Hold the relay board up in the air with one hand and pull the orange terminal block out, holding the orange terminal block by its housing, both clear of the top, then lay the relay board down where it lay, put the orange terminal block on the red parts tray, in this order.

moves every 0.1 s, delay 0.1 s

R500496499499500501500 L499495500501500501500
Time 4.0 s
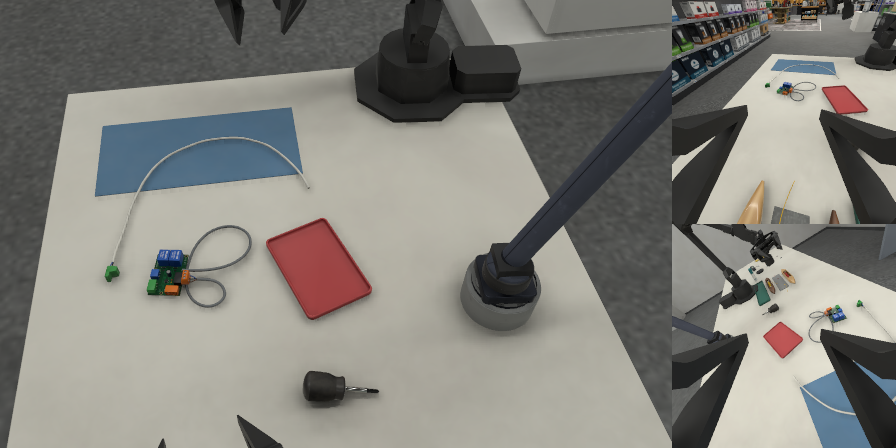C551 R470625430502543410404528511066 L465640300463534586592503538066

R500496499501499501500 L498495502500501503500
R500496498503498502500 L497496503498502506500
R500497496508495502500 L494498507495506511500
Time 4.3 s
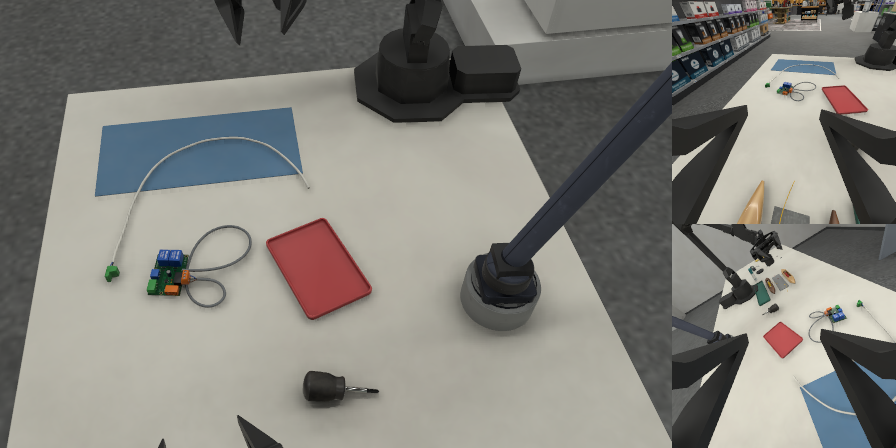C551 R470625430503543410405528511066 L465640300463534586592504538066

R499498494513492503500 L490500512492510517500
R498501491520487504500 L485503519488516525500
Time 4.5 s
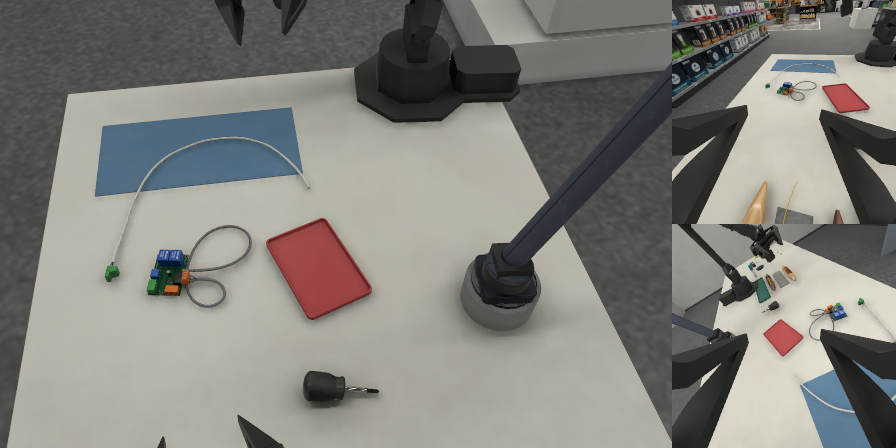C551 R470625430504546411404527510066 L464640300463534587593508536066

R498503488526483506500 L481505525485521533500
R498504486532479510500 L477507530482525540500
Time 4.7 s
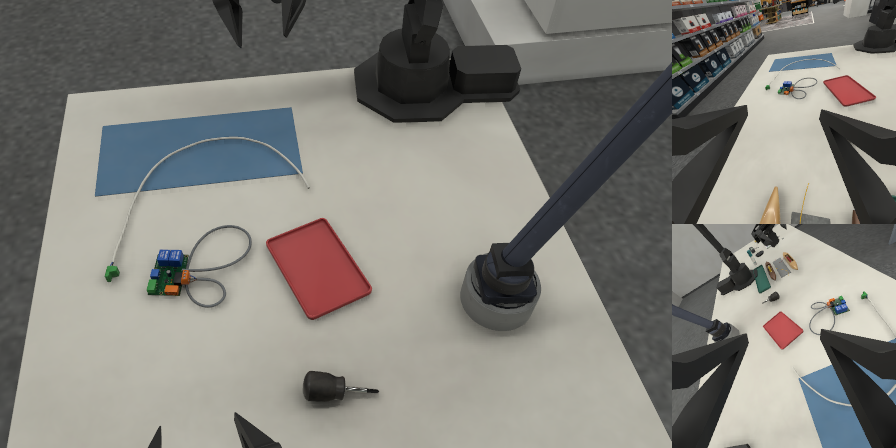C551 R470626429509554416404526507066 L463640302466535587594521528066

R498505485535476513500 L475509533481528544500
R498505485536473516500 L474510535481530547500
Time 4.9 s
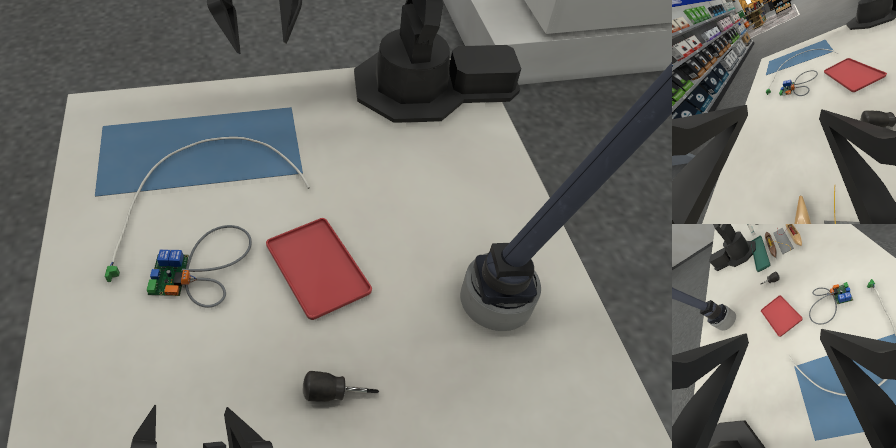C551 R470627426516571431402520498066 L459643308471538588588548508066

R497504485535472518500 L475510536482532548500
R496503484534471521500 L475510537483533549500
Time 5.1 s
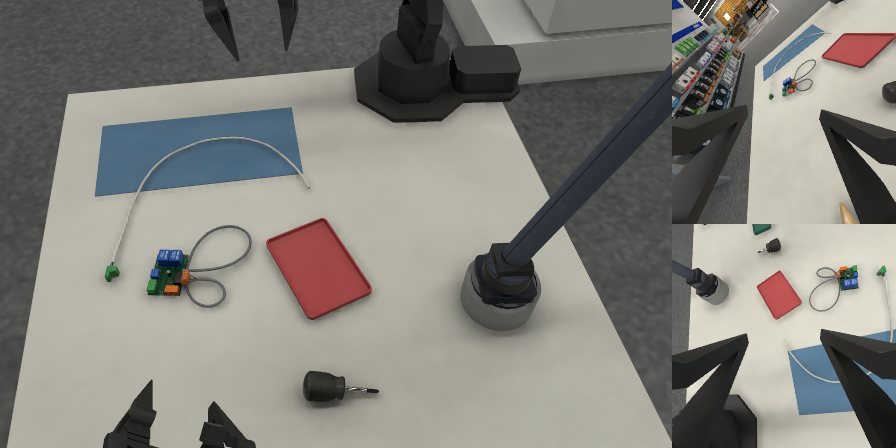C551 R470629425518581445402515491066 L456644311475540588577564493066

R495501483532470524500 L475510537484534549500
R495500483530469526500 L474510536485534549500
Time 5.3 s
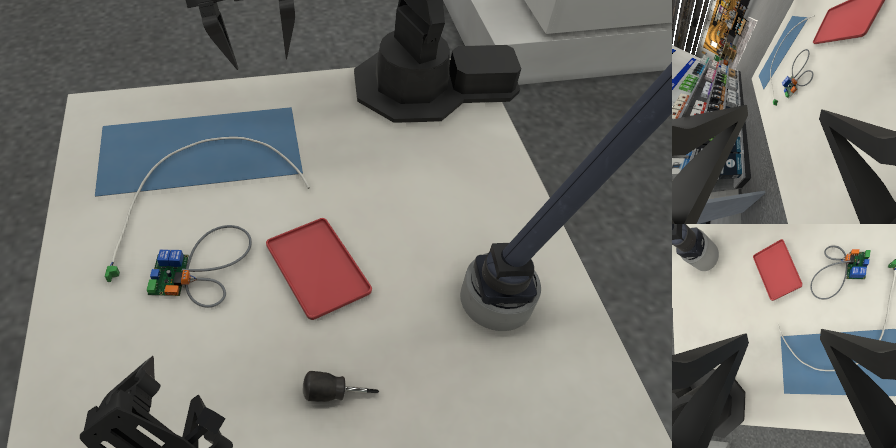C551 R470630423517592464403509477066 L452646317480543588554580474066

R494500482528468528500 L473510536486535549500
R494500482526467529500 L474510536487535549500
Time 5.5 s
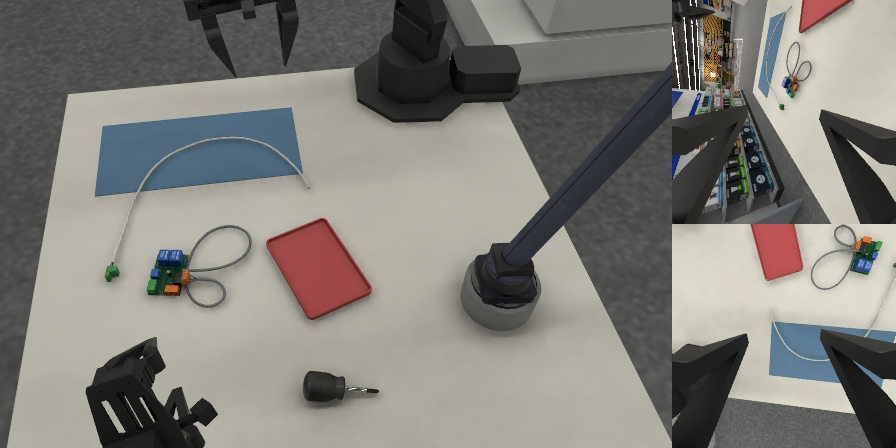C551 R469631420509598483407501462066 L449649322484546587525587458066

R493499481524466530500 L475510537488536549500
R492499480521465532500 L477510537489536549500
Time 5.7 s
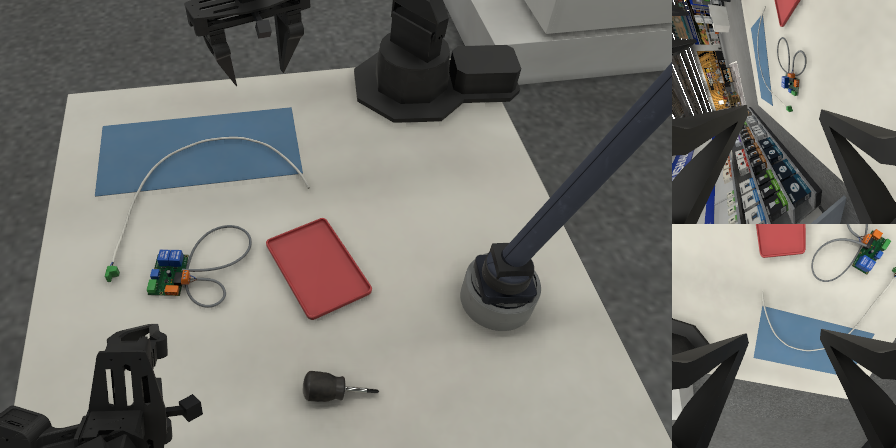C551 R468632418496600498416496446066 L445651327489550586492586449066

R492499478518463533461 L478511537491537548494
R493501478517462533500 L480512537492538548500
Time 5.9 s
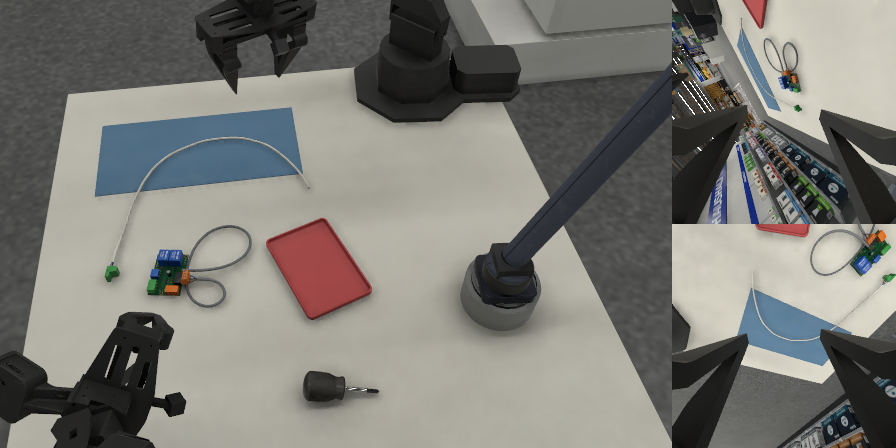C551 R467632415479597508428490431066 L441654333492553584460576449066

R494500478515461533500 L481514537492539548500
R494497478513460533500 L484516535493538546500
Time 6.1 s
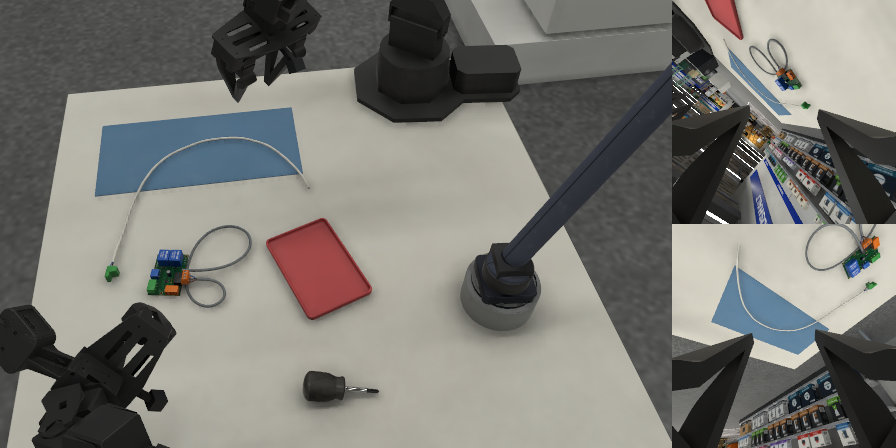C551 R466633411456589512451488414047 L437657339496556582426554459060

R494493478511458534500 L488517533494537543500
R495489479508459532500 L493517529496532536500
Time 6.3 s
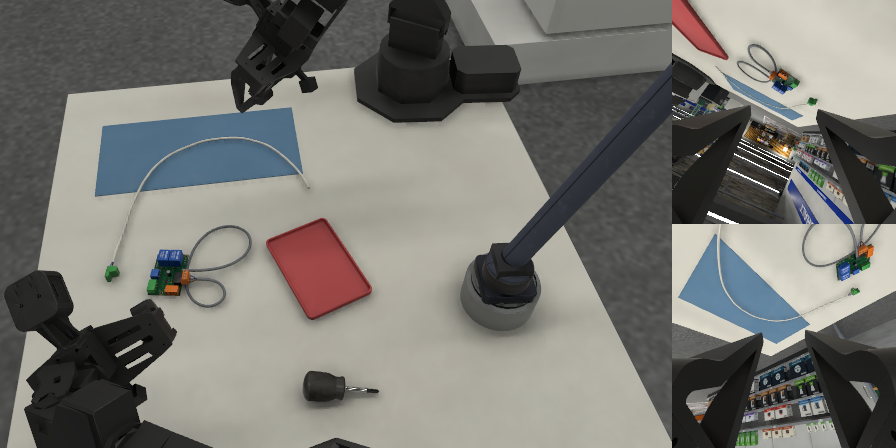C551 R465635409444582510467489406034 L435660343498559581412536471060

R496488480506462529500 L496515524497525528500
R498488483504467524500 L498513520499516519500
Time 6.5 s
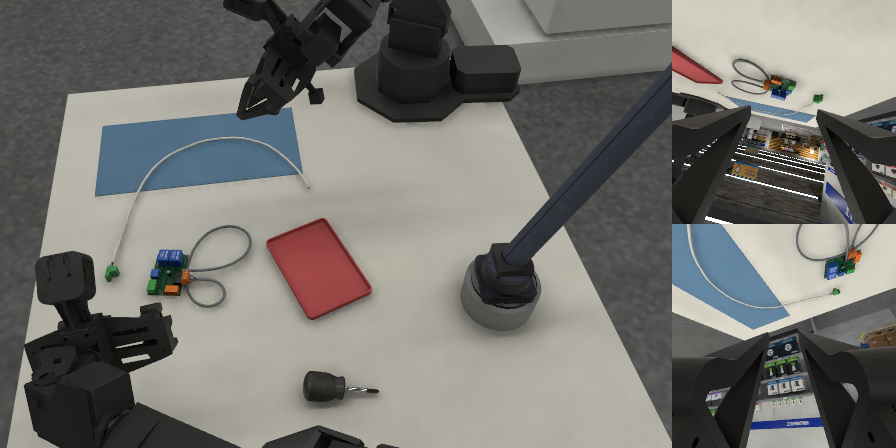C551 R464635405430571501490491401027 L434664347500561579402516488060

R499488486502472520500 L498509517500509511500
R500489490501479516500 L497505513
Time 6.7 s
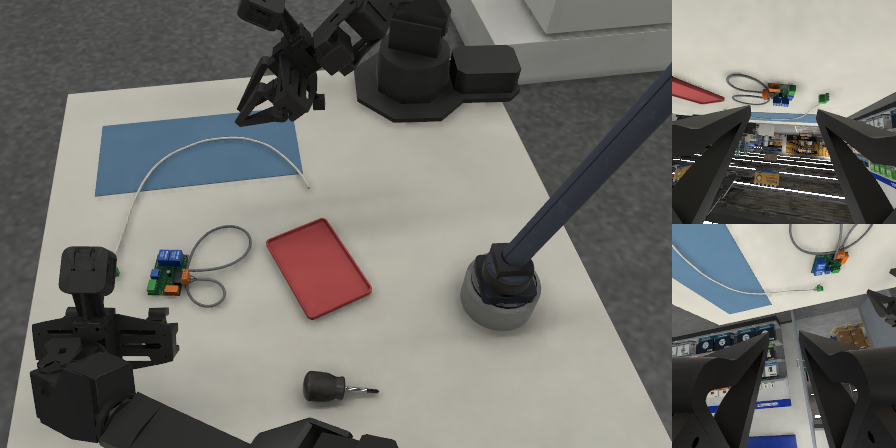C551 R463635402422561489510496401027 L434668350502563578400504499060

R501489493499485511500 L497501510
R501489496499490508500 L497497507
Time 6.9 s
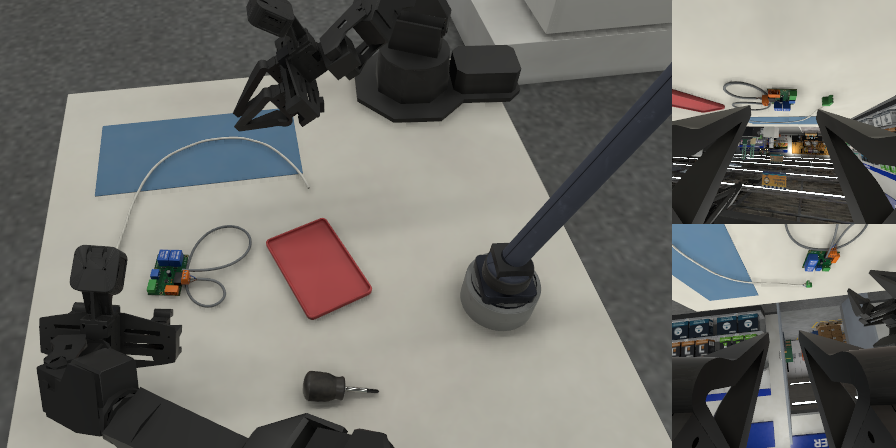C551 R463635400419555480523499403027 L434670352503563577400501502060

hold
hold
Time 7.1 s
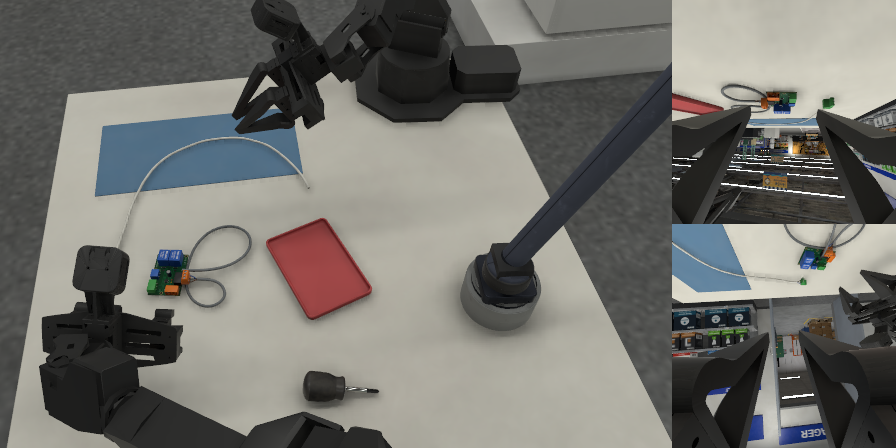C551 R463636399418552476529501404027 L434671353503564577400501503060

hold
L497491505
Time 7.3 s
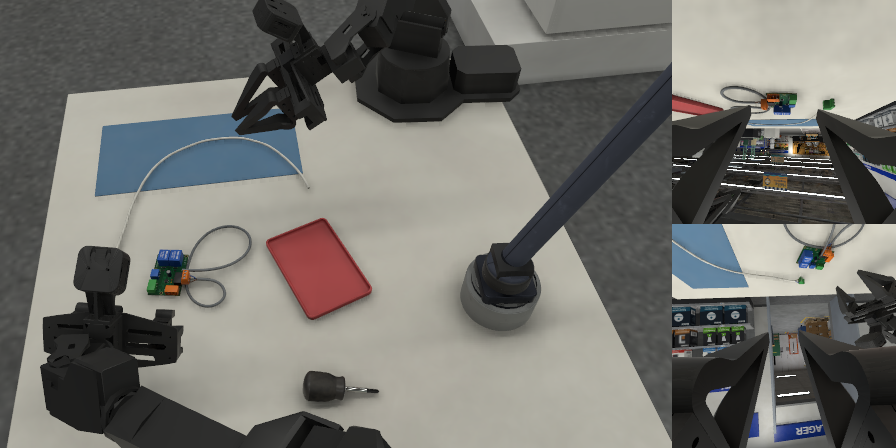C551 R463636399418551474531502405027 L434672353503564577400501503060

L498492510502499502500
L500493517
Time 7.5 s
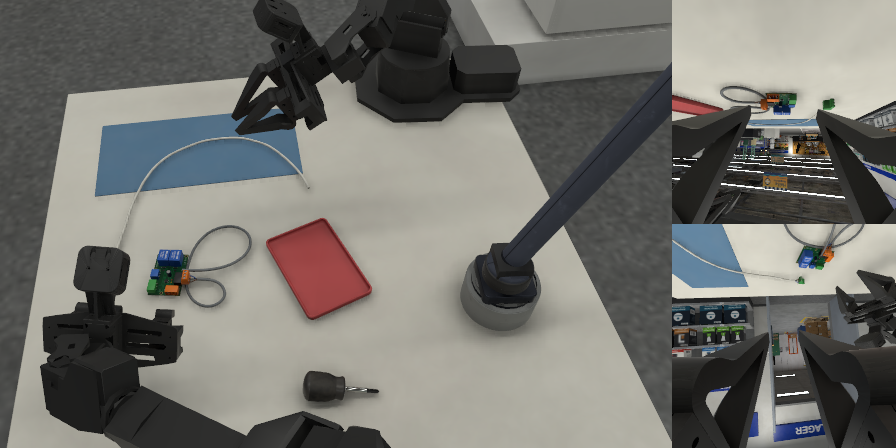C551 R463636399418551474531502405027 L433672353503564577400501503060

L501495526502497500500
L503498533502497499500
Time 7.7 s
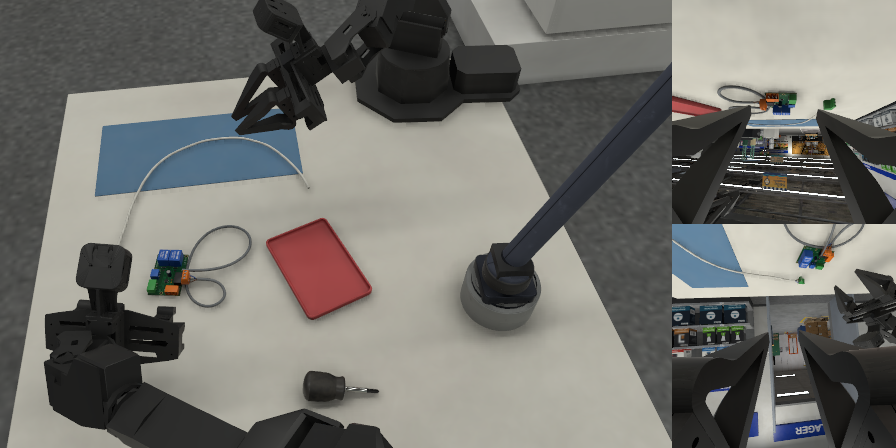C551 R463636399418551474531502405027 L434672355502563577400500502060

L503502534503497499500
L503505531502497500500
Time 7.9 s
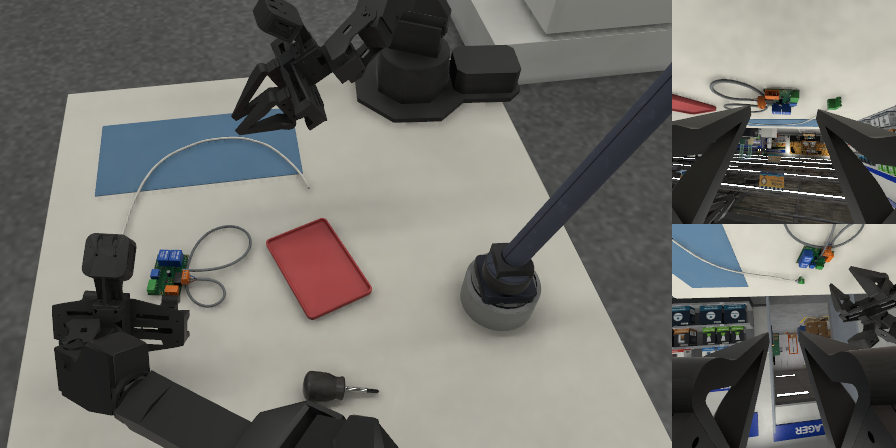C551 R463636399418551474531502405027 L434673359501563578400502500060

L501506526502498501500
L499505522
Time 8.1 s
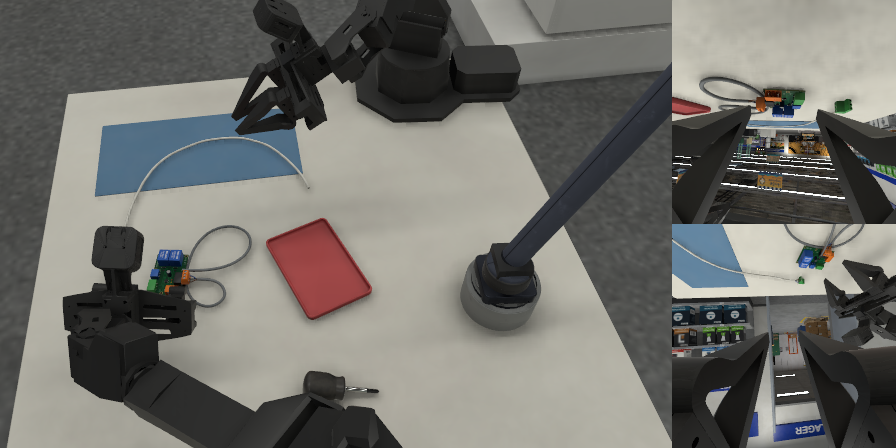C551 R463636399418551474531502405027 L435676364501563578400503499060

L498503517
L497499512
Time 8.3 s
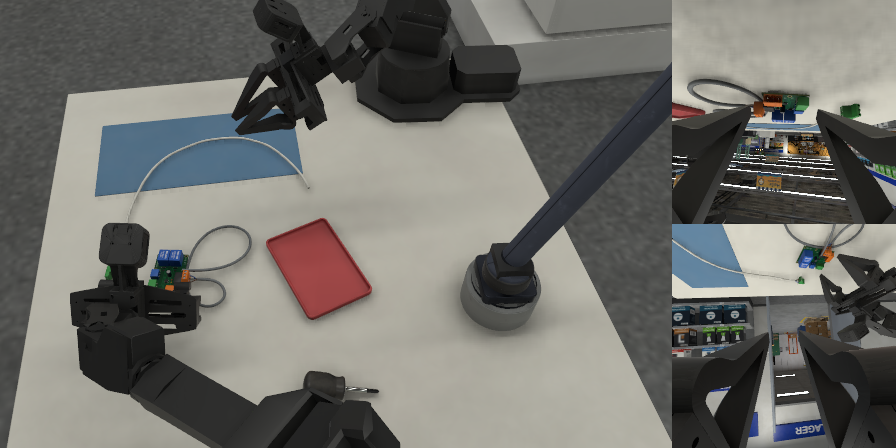C551 R463636399418551474531502405027 L435678366501563578400503498060

hold
hold
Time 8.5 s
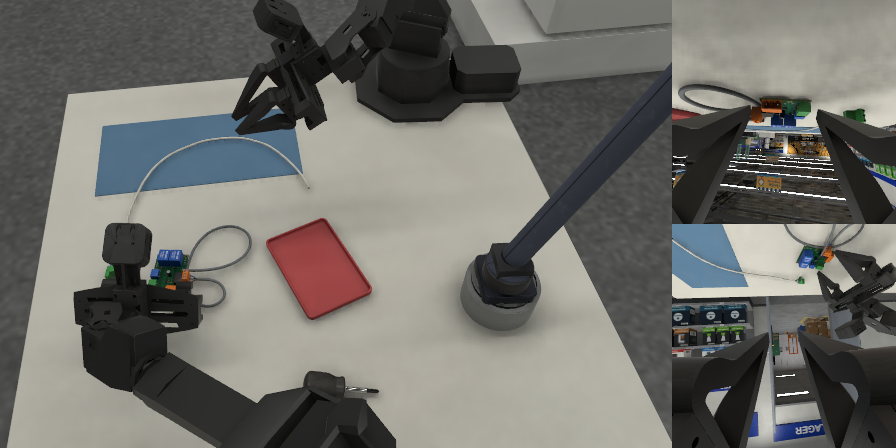C551 R463636399418551474531502405027 L435680367501563578400503499060

hold
hold
L498490505502499501460
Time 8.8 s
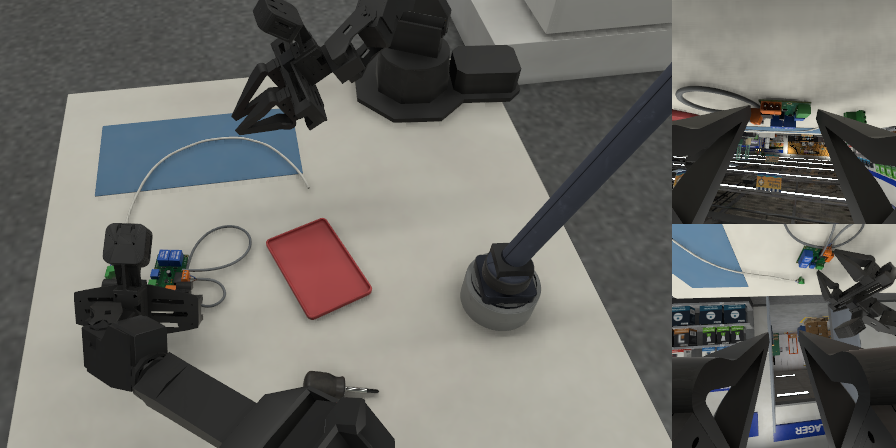C551 R463636399418551474531502405027 L435680368501563578400503499060

L498490505502499501460
L498490505502499501460
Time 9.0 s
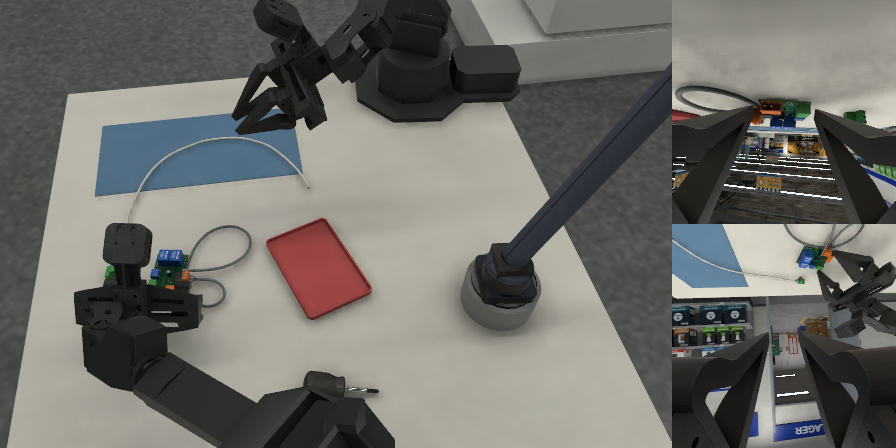C551 R463636399418551474531502405027 L435680368501563578400503498051

L498490505502500501460
L498490504502500501490
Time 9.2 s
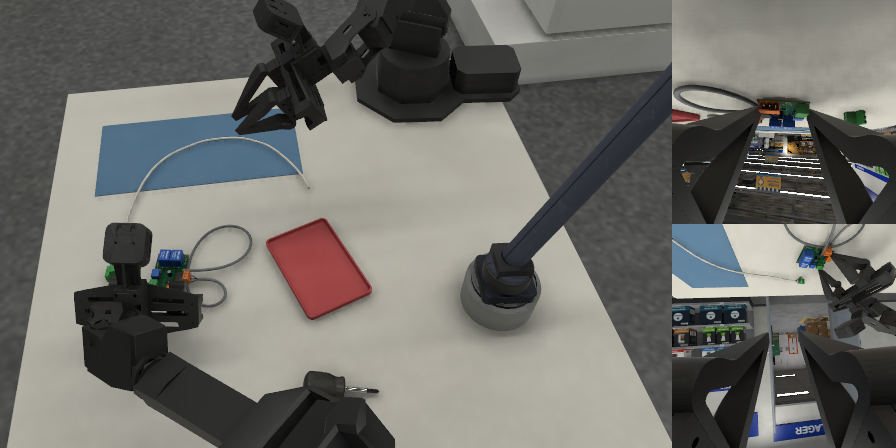C551 R463636399418551474531502405027 L435680368500563578400503498042

L498490504502500501490
R501489500 L498488504502500501490
R500489499 L498484504
R500491496 L498477504502498502500
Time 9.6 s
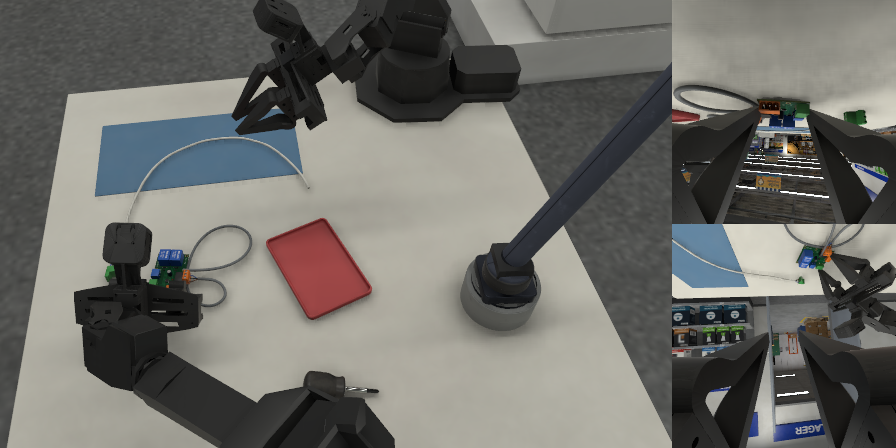C551 R463636399418551474531502405027 L435680368501563578400503498042

R501493492 L497466504503496502500
R501496487 L497453505503493503500
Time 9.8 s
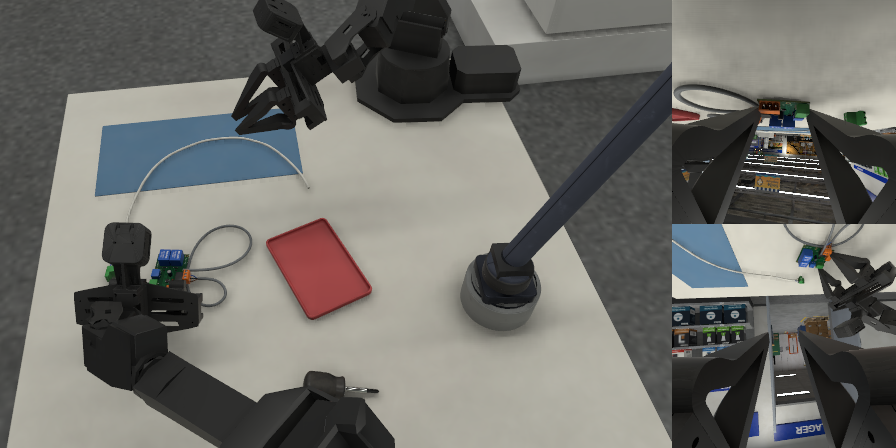C551 R463635399418550474531502405027 L435680368500563578400504497042

R500500481 L498440505504490504500
R499504477 L499428508505488505500
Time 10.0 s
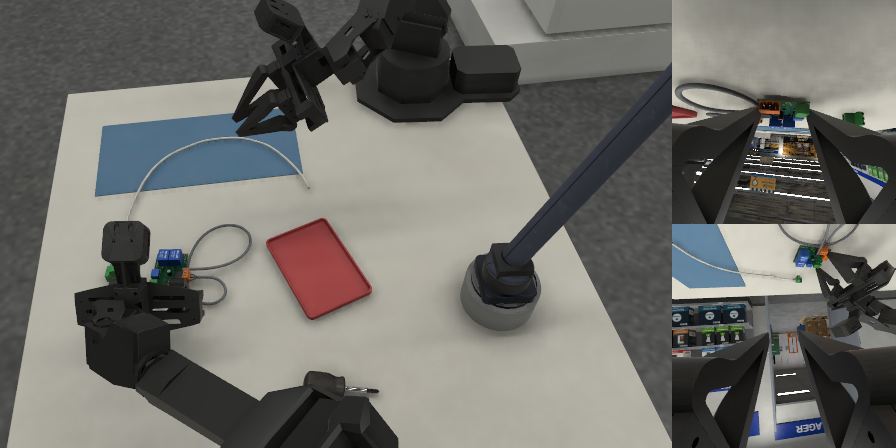C551 R463636397418550473532501405027 L435679368498564577400506493042

R498508473 L499423511506487506500
R495511471 L501424514506487506500
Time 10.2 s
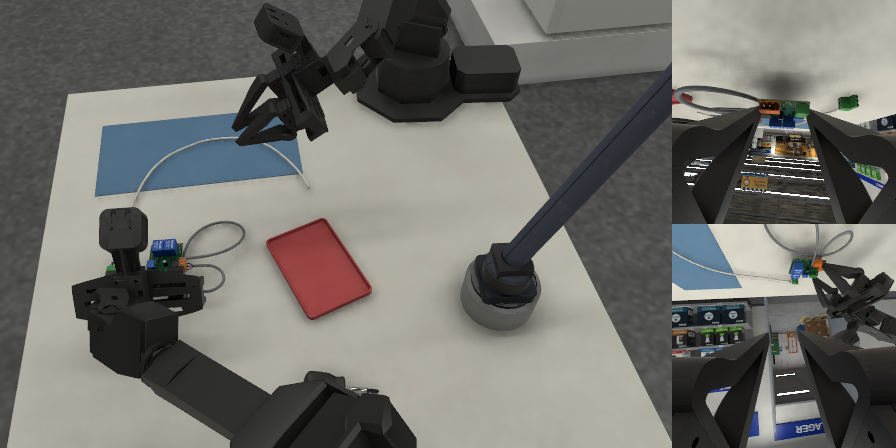C551 R463637394418550473532501405027 L435672368493563577401506486042

R490514470 L503425517505487506500
R485515472 L504428517505488506500
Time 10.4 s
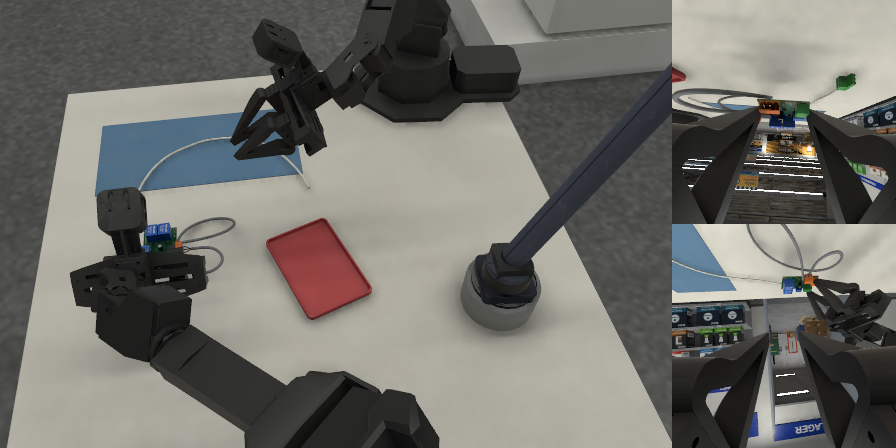C551 R463640390418550473531501405027 L435666370487563577402505479042

R480513477 L504431517505489506500
R480509484 L502436514506491506500
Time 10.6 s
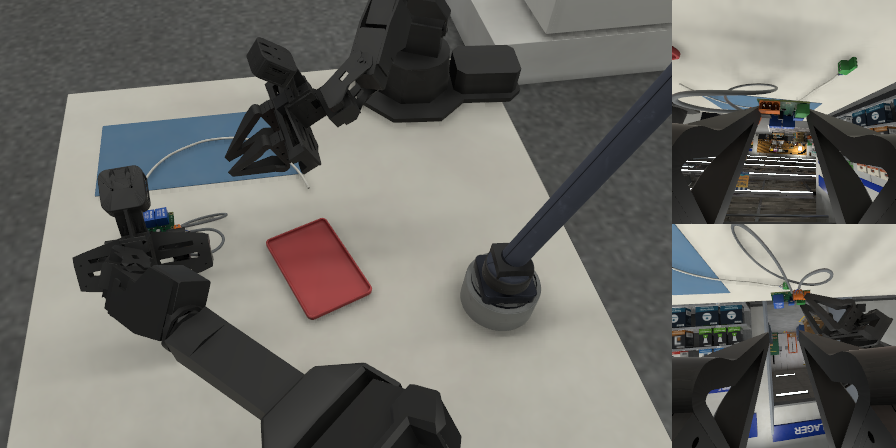C551 R461643386418550473531501405027 L436661372481563575404505472042

R483504489498500501500 L501441512506493507500
R488499493 L500447509
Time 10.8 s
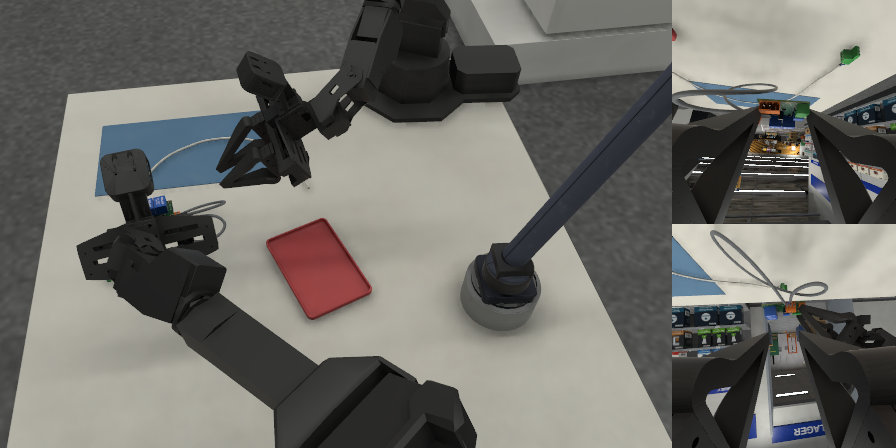C551 R458646384418550473532501405027 L437657374478563574406505467042

hold
R495494496
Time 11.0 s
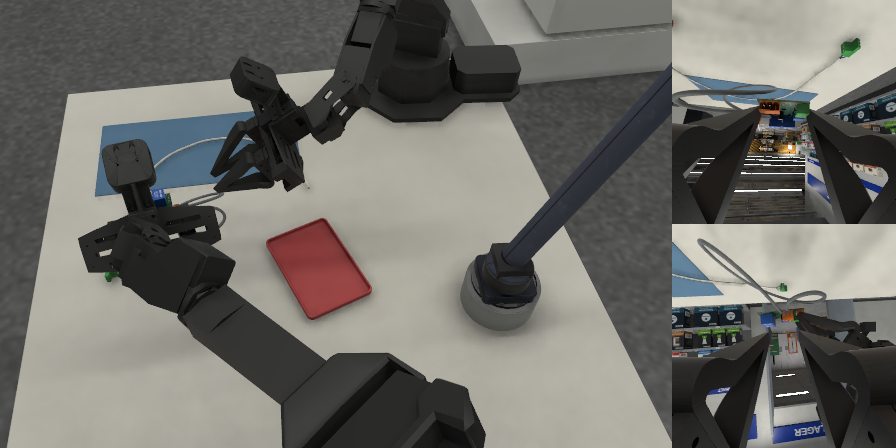C551 R456647384418550473531501405027 L437655375475563574406504465042

hold
hold
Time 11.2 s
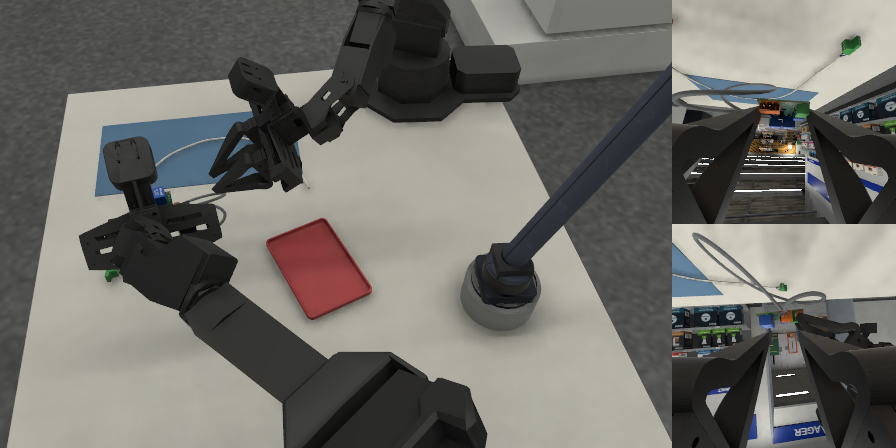C551 R456647384418550473531501405027 L437655375475563574406504465042

hold
hold
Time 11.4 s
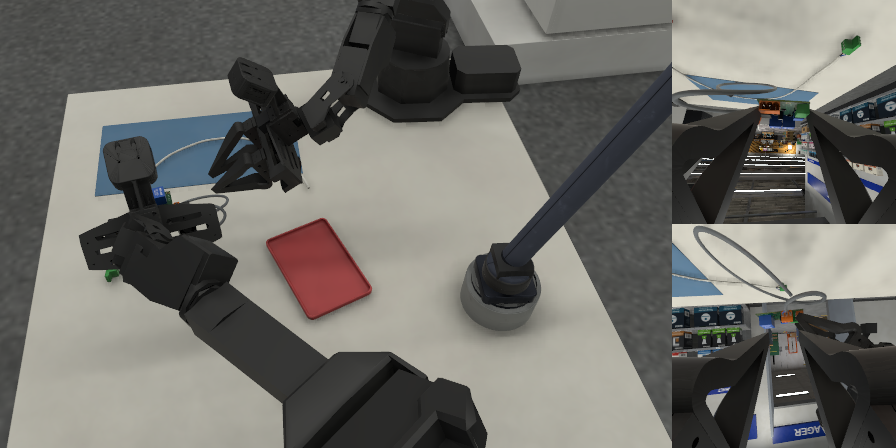C551 R456647384418550473531501405027 L437655375475563574406504465042

R494497495499499501500
R490500493499498501500
R483505491500497502500
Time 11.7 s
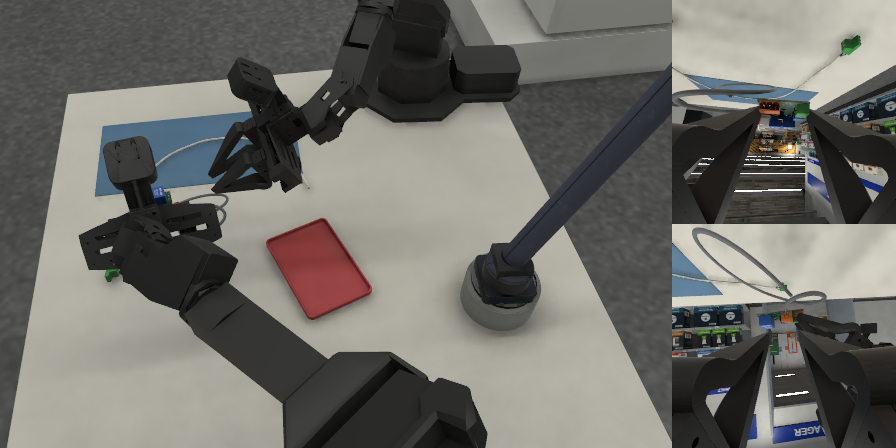C551 R456647383418550473531501405027 L437655375475563574406504465042

R478508489500497502500
R475509488500497502500
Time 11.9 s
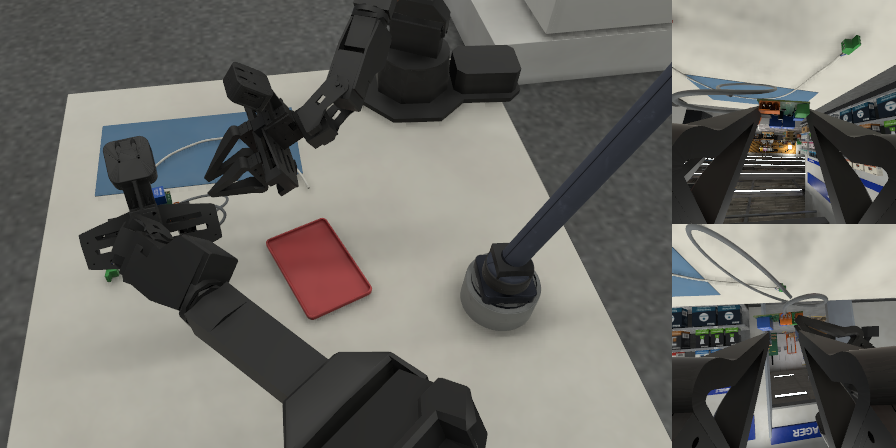C551 R454648383418550472533502406027 L437654375475563574406504465042

R475507488500497502500
R478505489
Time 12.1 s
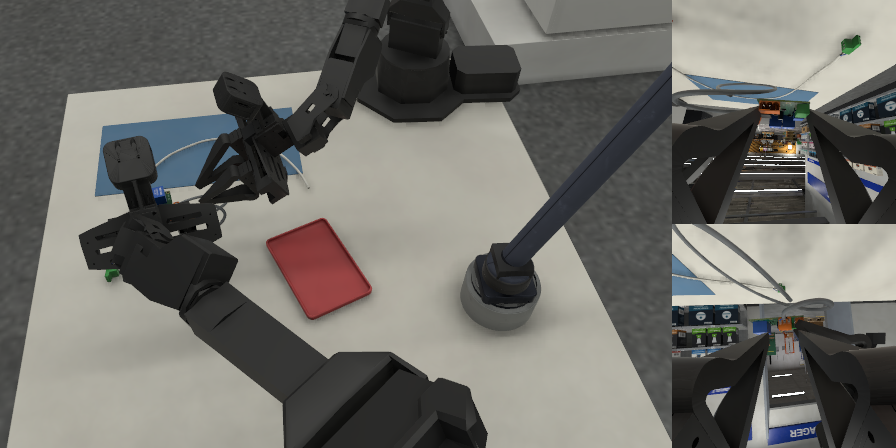C551 R450651381418550472534503406027 L437654375475563574406504465042

R481503491
R486500493
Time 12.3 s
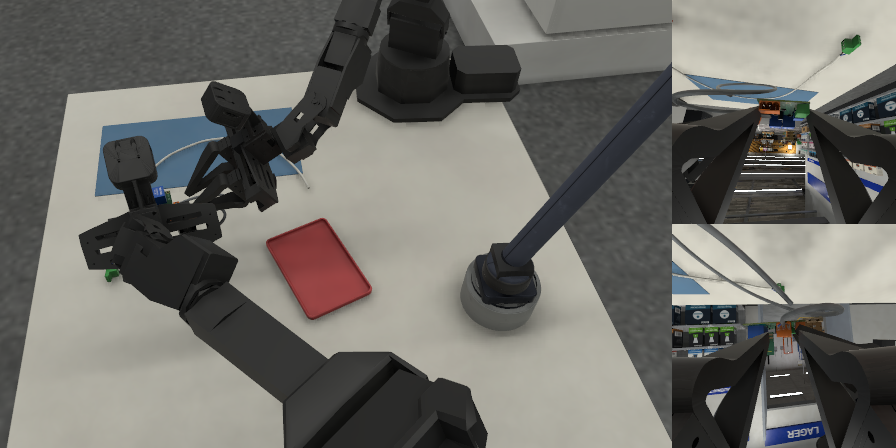C551 R447653380418550471536504407027 L437654375475563574406504465042

R489498494
hold
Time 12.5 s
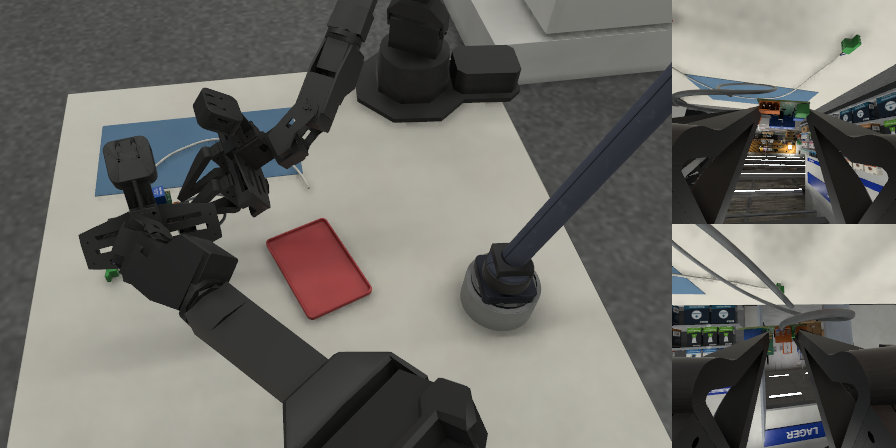C551 R445654379418550471536504407027 L437654375475563574406504465042

hold
hold
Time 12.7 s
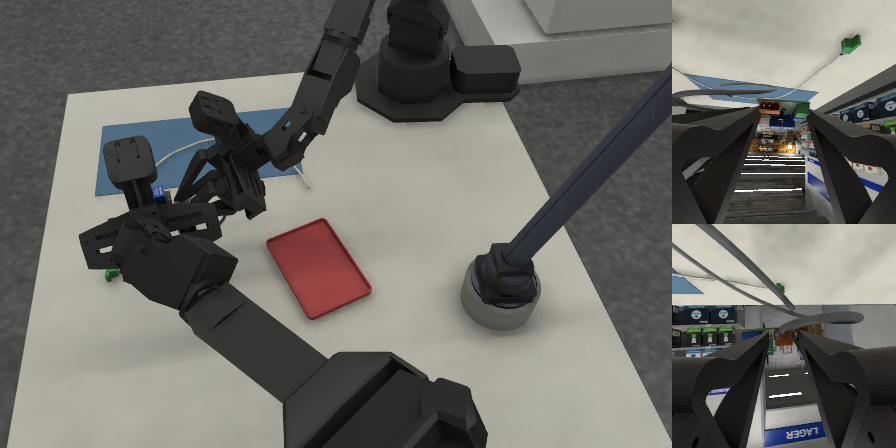C551 R444655379418550471536504407027 L437654375475562574406504465042

L499460503
R497493497498500501473
hold
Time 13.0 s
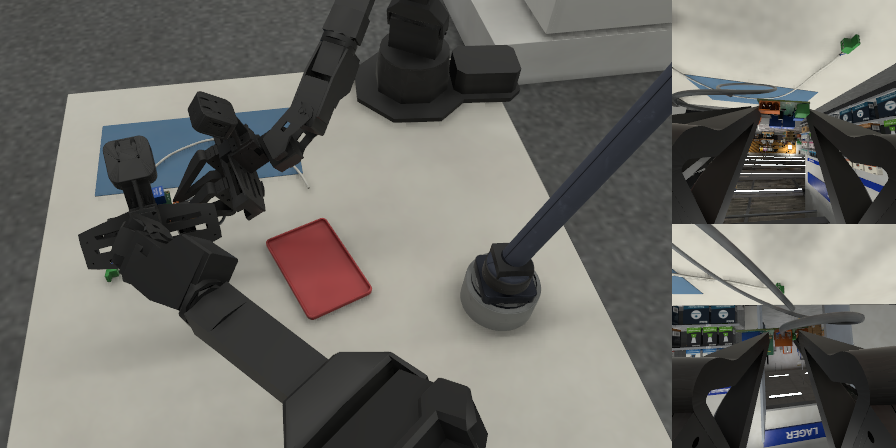C551 R444655379418550471536504407027 L437654375475563574406503465042

hold
hold
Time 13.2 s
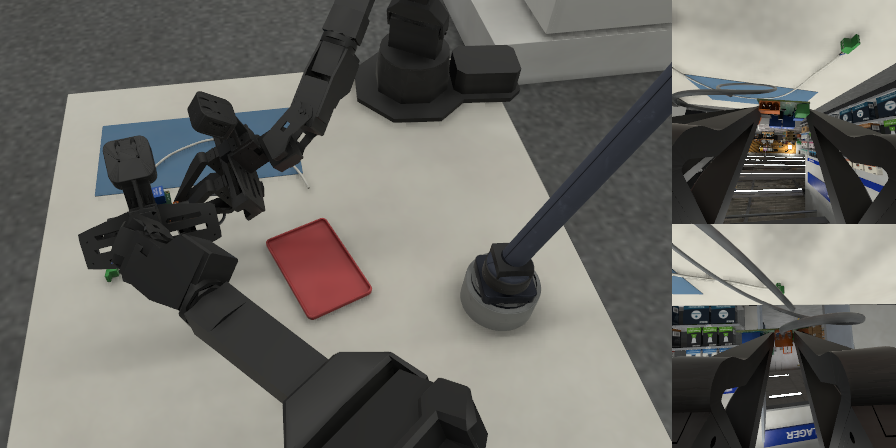C551 R444655379418550471536504407015 L437654375475563574406503465042

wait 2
R498493497 L498460502
R499493496 L495461499506499505500
R501493495499499501500 L490461495506498505500
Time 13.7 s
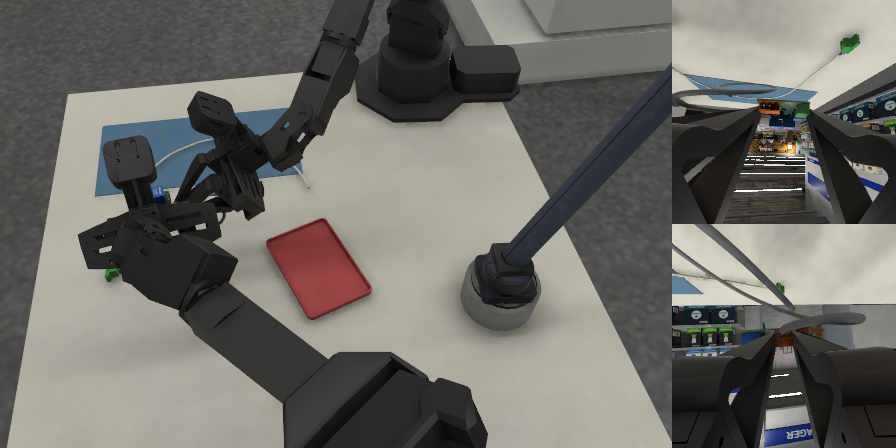C551 R444655379418550471536504407014 L437654375475563574406503465042

R504494493 L482462490505496505500
R507495491499498500500 L474462483505494506500
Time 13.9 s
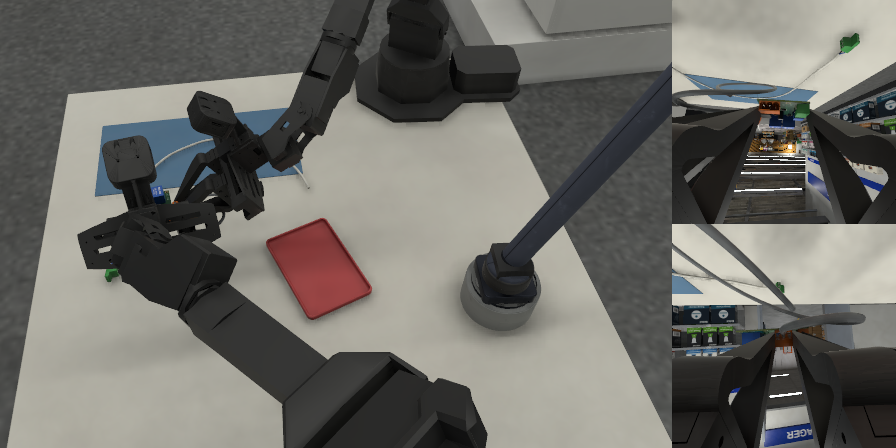C551 R443655379418549471536504407014 L437654375475562574406503465042

R510495490499497500500 L466463477505492506500
R513496488499496500500 L458463472505491507500
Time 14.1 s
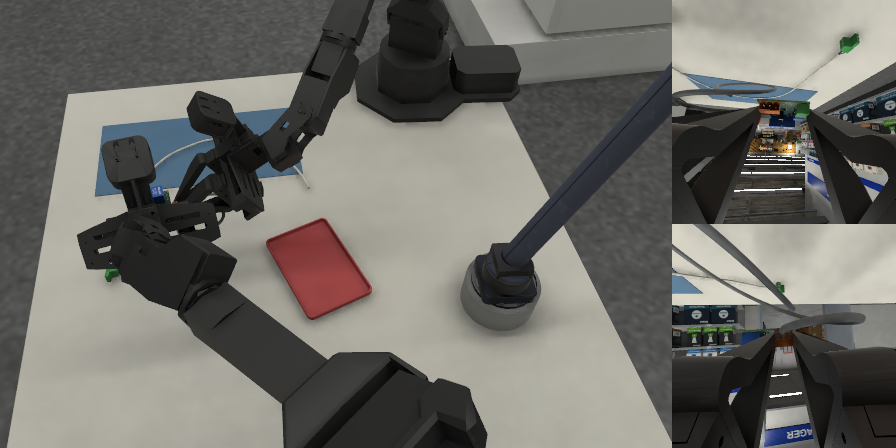C551 R443655379418549471535504407014 L437654375475562574406504465042

R515496486 L451464467505489507500
R518497485499495499500 L445464462504488507500
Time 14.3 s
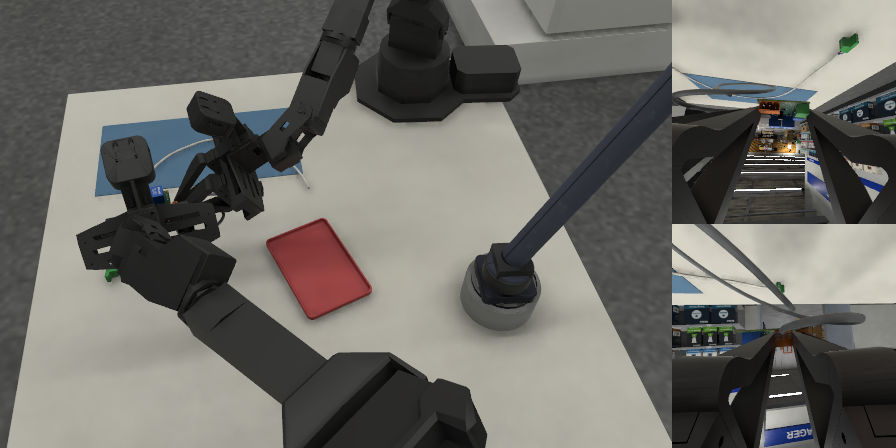C551 R443655378418549471536504407014 L436654375475562574406504465042

R519498485 L442465460504487508500
R521499484 L440466458504486507500
